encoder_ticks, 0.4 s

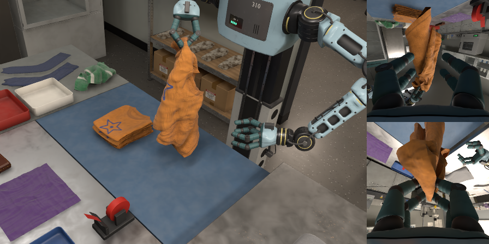R joints 148 23 -125 111 -54 44 115, 457 8 522, 36 35 -86, -70 71 -1, 0, tips 18 -10 129, 19 6 127, -19 9 128, -19 -8 129. L joints 65 81 -122 107 34 46 -73, 385 218 251, 49 -86 -15, 87 50 0, 52, tips 19 34 131, 19 -34 131, -19 -34 131, -19 34 131. Torso joints 886. Base. Camera 1217 715 994, -59 -53 -60, -70 71 7
3734,2315,622,3315,1428,2546,3357,0,18,-10,129,19,6,127,-19,9,128,-19,-8,129,2785,2972,662,3260,2431,2566,1213,52,19,34,131,19,-34,131,-19,-34,131,-19,34,131,886,0,0,2048

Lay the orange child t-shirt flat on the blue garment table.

3735,2315,622,3315,1428,2545,3358,0,18,14,115,19,-26,104,-19,-25,104,-19,26,103,2748,2872,707,3230,2528,2567,1146,30,19,27,130,19,-23,130,-19,-23,130,-19,24,130,886,0,0,2048
